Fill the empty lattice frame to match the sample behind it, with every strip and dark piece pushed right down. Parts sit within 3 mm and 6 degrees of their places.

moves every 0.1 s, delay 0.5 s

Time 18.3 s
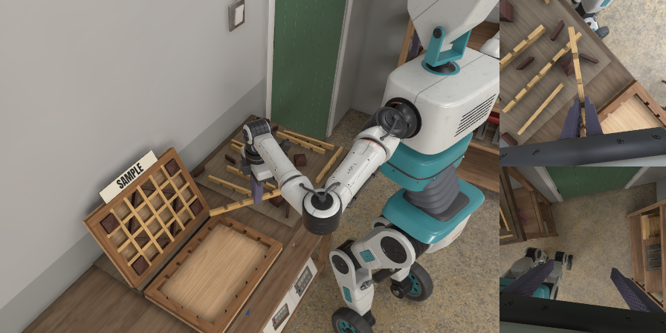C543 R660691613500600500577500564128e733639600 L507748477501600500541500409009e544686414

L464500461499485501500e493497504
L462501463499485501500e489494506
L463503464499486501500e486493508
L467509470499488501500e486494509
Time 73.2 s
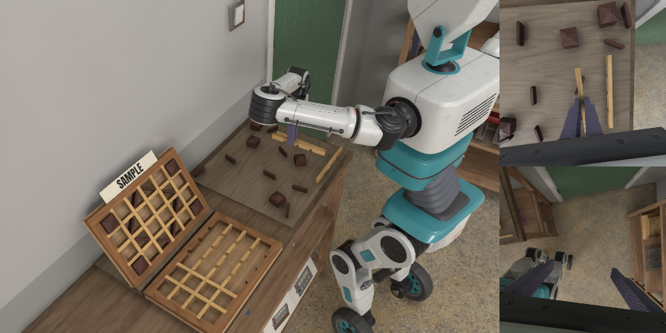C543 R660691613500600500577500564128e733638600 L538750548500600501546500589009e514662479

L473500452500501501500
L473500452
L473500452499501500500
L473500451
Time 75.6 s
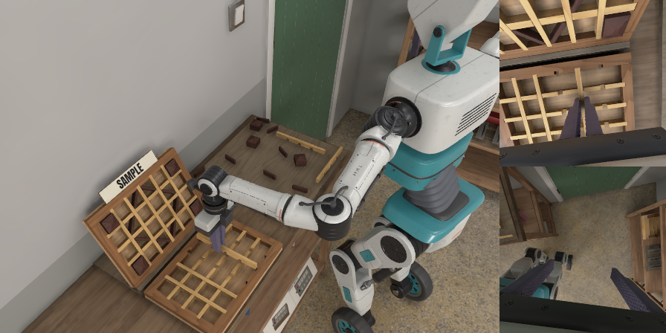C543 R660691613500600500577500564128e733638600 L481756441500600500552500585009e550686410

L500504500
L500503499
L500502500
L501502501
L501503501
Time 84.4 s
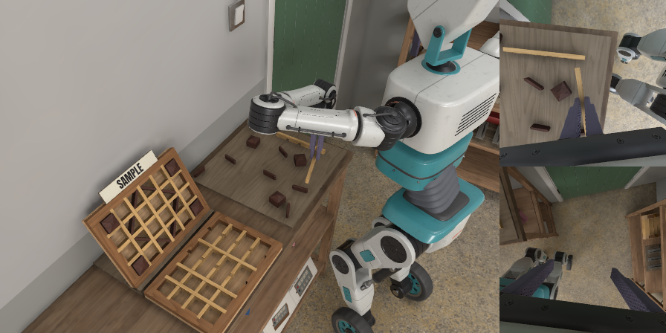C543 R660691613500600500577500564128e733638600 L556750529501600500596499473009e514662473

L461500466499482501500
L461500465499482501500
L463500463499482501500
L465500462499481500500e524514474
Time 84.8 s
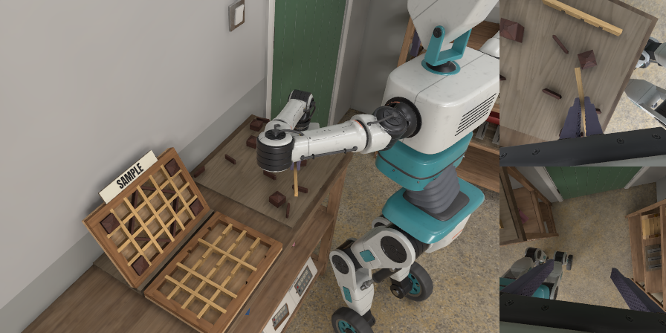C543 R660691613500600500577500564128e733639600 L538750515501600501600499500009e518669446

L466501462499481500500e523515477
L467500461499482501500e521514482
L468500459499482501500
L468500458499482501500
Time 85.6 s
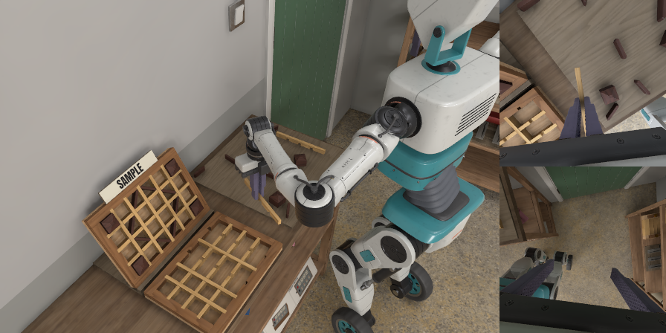C543 R660691613500600500577500564128e733638600 L508749483500600500584499554009e540682416

L481512467499487501500
L488514479499492501500
L494513490499496500500
L497507497
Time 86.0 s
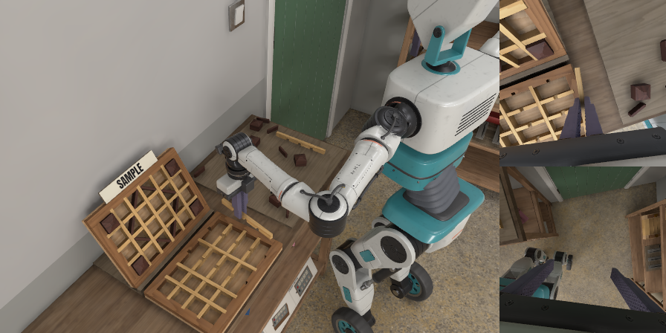C543 R660691613500600500577500564128e733638600 L495750464501600501566499575009e547685411

L499502500
L500500500500500501500
hold
hold
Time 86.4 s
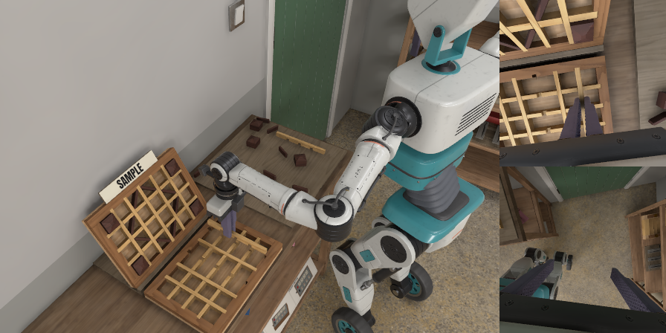C543 R660691613500600500577500564128e733638600 L488755452500600500553500585009e550687410

hold
L501502500
L501505501
L500506500
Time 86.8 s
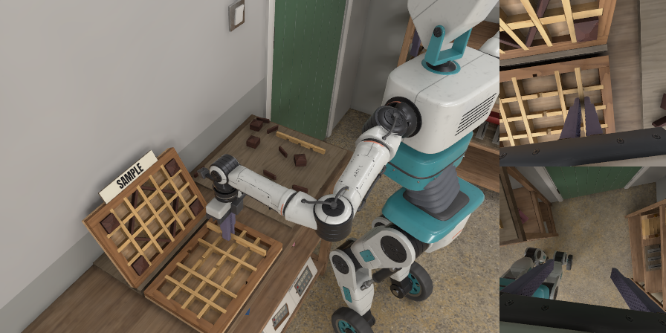C543 R660691613500600500577500564128e733638600 L488756451500600500552500585009e550686410

L500505500
L500503499
L500502499
L500502500
L501503501
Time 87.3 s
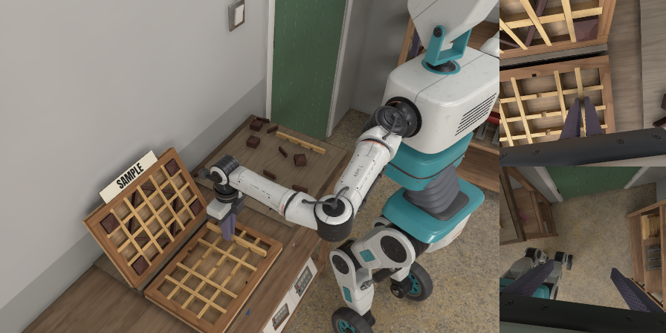C543 R660691613500600500577500564128e733638600 L488757451500600500552500585009e550686410

Le499503501
L501503501
L500502501
L499503500
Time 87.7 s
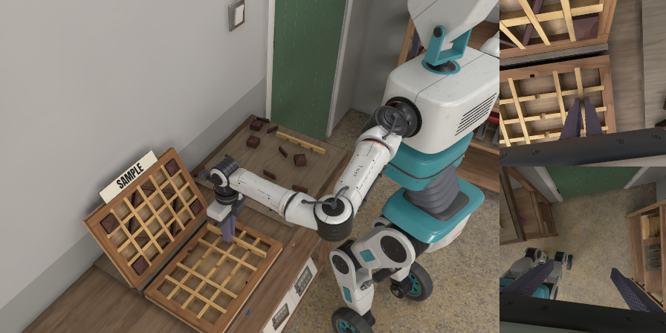C543 R660691613500600500577500564128e733638600 L488759451500600500552500585009e550686409

L499505499
L500505499
L500505500
L500506500
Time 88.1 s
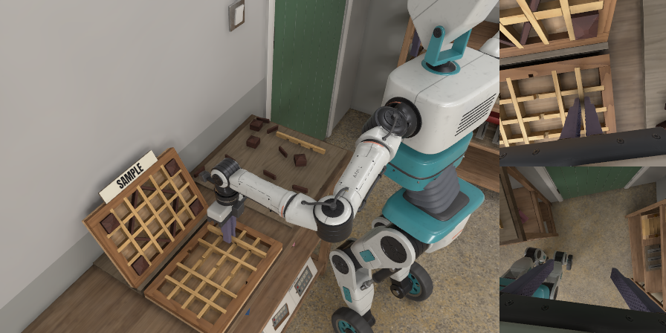C543 R660691613500600500577500564128e733638600 L488760451500600499553500585009e550687410

L500505500
L500503500
hold
hold
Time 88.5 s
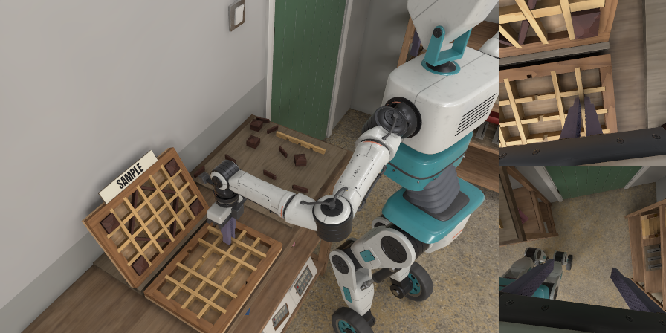C543 R660691613500600500577500564128e733638600 L488762451500600500552500585009e550687410

L500501500500500500511
L500500500
L500499500
hold
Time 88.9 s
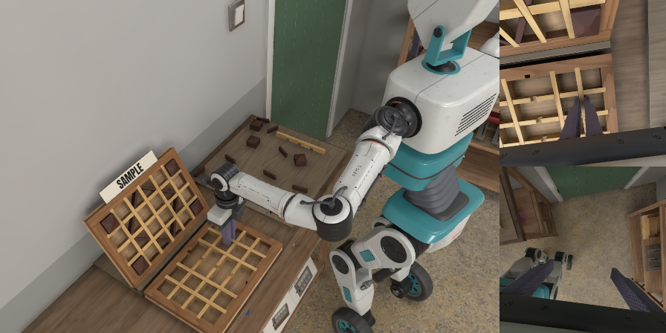C543 R660691613500600500577500564128e733638600 L488763451500600500552500585009e550687410

hold
hold
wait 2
L500490500
L501480502
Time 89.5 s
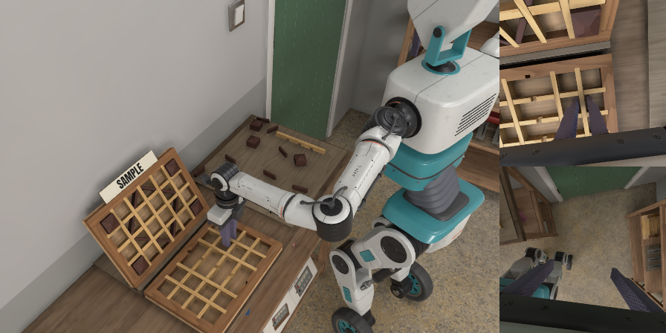C543 R660691613500600500577500564128e733638600 L488763451500600500552500585020e550687410

L506476511e499501501
L511476523e496502503
L517483535e492499505
L521491543e487495508
L523497546e483493511
L523499547
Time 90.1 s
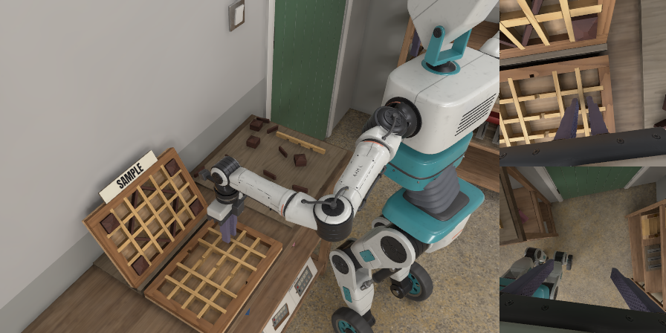C543 R660691613500600500577500564128e733638600 L488757452500600500552500585020e550686409

L523500547501500499500
L523500547
L523500546
L523500546
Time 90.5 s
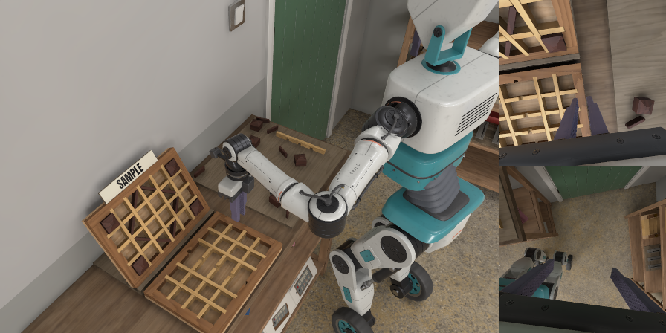C543 R660691613500600500577500564128e733638600 L496751468499600499552501585020e547686412

L523500547
L523500547
L523500547
L523500547e478480546
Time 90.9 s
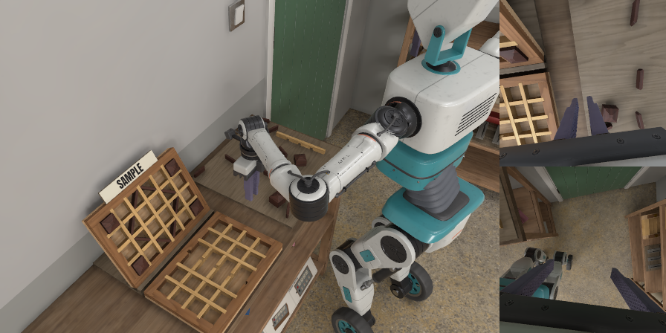C543 R660691613500600500577500564128e733638600 L506751489500600499552501585020e537680419

L523500546
L522499546
L523500546
L523499547
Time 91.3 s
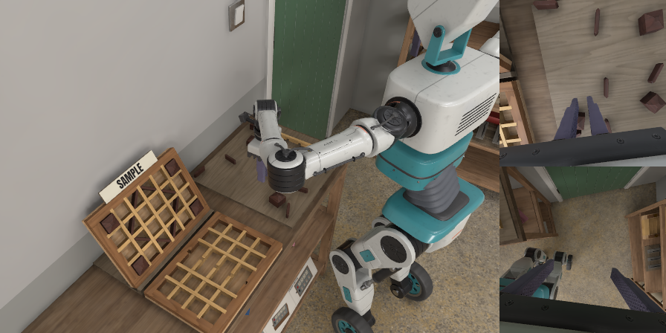C543 R660691613500600500577500564128e733638600 L516751509500600499552501585020e525673434

L523500547e497490552
L523500547e502490554
L522500546
L522500546
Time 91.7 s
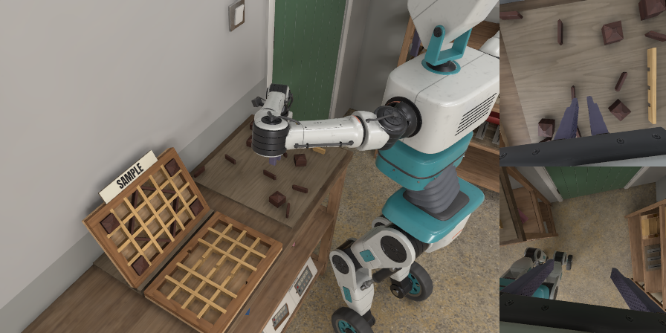C543 R660691613500600500577500564128e733638600 L525751530500600499552501585020e516665455

L520502541
L517504535
L512506524
L507508513
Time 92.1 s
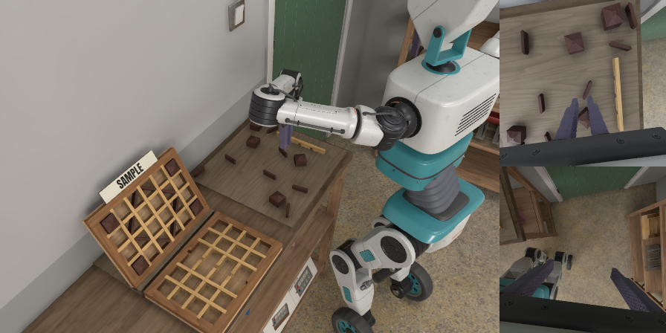C543 R660691613500600500577500564128e733638600 L535751551500600499552501585020e514661480

L502506505
hold
L500500500
hold
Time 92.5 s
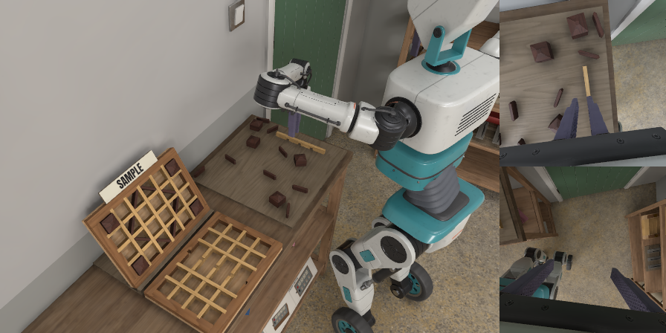C543 R660691613500600500577500564128e733638600 L543752568500600499552500585020e518661499

L500501500
L500509500
L499517500
L499519500
L500516500
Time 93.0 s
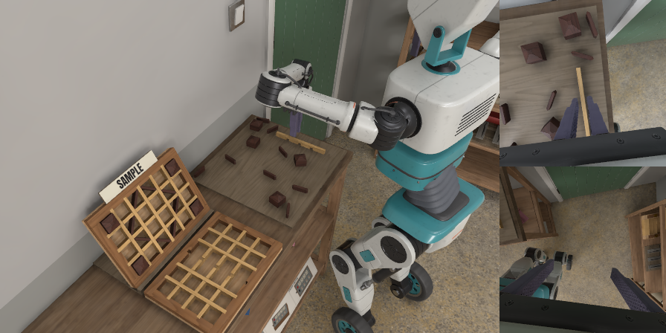C543 R660691613500600500577500564128e733638600 L544754570500600500552500585020e519663503

L500512500
L500507500
L500504500
L500501500
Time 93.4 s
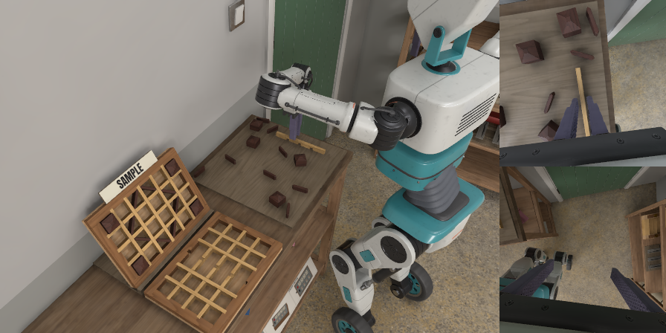C543 R660691613500600500577500564128e733638600 L544759570500600500552500585020e519665504

hold
L500499500500501500480
hold
L500500500
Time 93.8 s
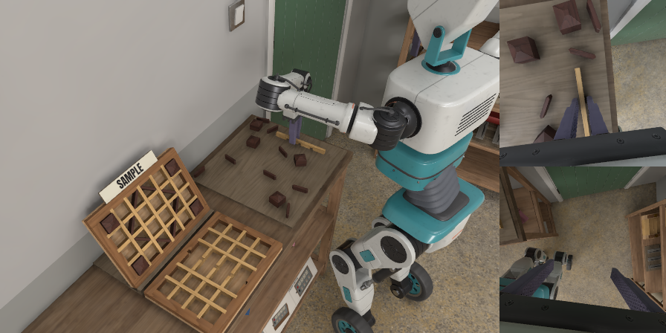C543 R660691613500600500577500564128e733638600 L544763570500600500552500585020e519668505

hold
hold
hold
hold
hold
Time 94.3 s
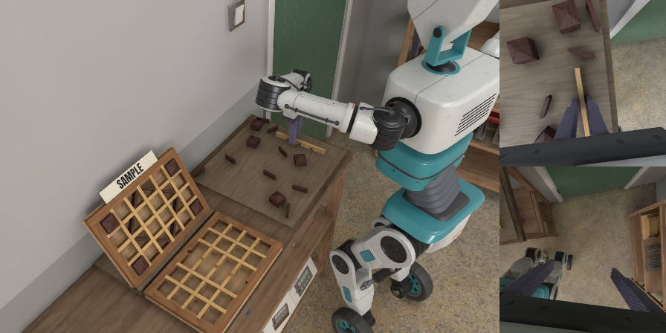C543 R660691613500600500577500564128e733638600 L544763570500600500553500585020e519668505

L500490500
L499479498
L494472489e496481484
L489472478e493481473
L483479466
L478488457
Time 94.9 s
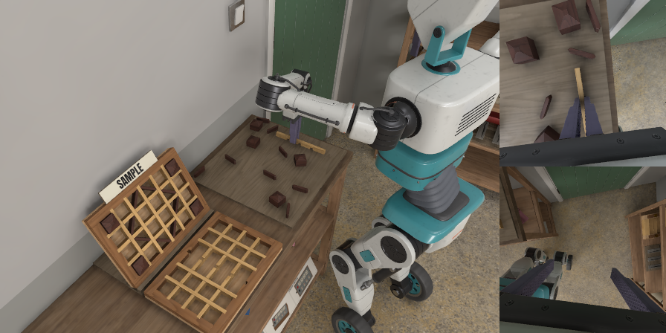C543 R660691613500600500577500564128e733638600 L544763570500600500553500585009e519668505

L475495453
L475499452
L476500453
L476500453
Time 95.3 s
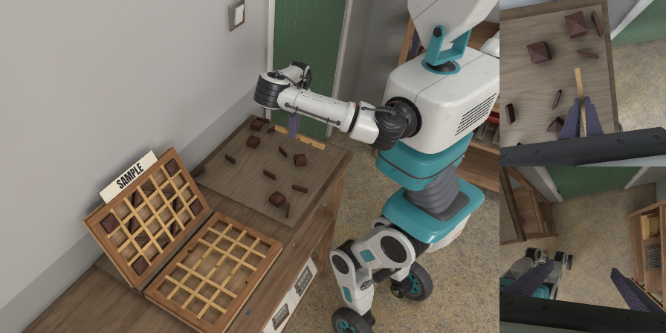C543 R660691613500600500577500564128e733638600 L542753565500600501553499585010e517661498

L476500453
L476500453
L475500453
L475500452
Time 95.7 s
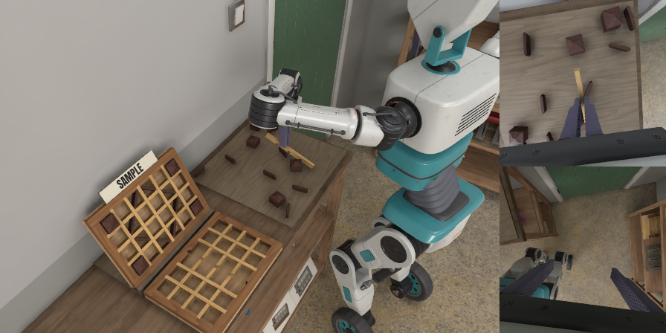C543 R660691613500600500577500564128e733638600 L532749545500600501553499585008e514661474

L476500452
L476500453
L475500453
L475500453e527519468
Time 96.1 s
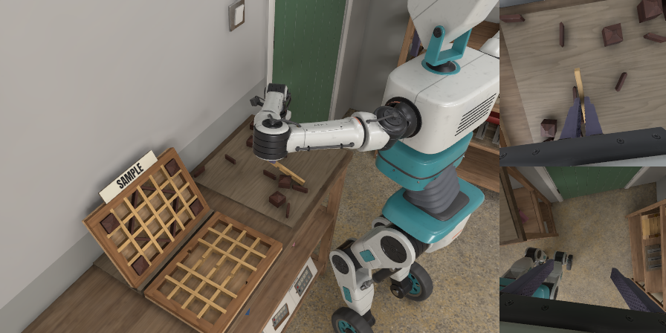C543 R660691613500600500577500564128e733638600 L522749524500600501553499585008e517667450

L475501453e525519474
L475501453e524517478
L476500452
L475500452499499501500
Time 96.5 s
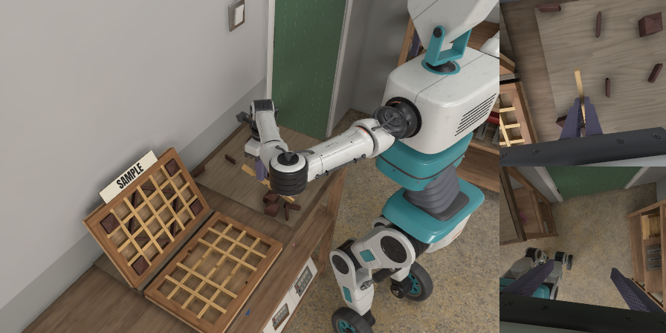C543 R660691613500600500577500564128e733638600 L511749503501600501553499585008e527674430

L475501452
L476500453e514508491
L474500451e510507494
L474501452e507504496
